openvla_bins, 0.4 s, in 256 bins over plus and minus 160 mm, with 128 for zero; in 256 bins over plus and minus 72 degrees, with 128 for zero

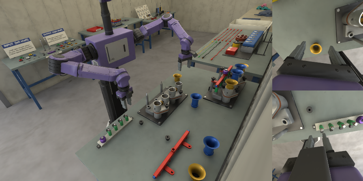R -58 90 973, 10 81 58, -66 49 -56, 33. L 386 -184 1230, 10 80 59, -91 31 -27, 78. Base. Camera 781, -10 -80 -59

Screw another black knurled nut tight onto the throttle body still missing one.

128 128 128 128 128 128 89 128 128 128 128 128 128 212 128 128 147
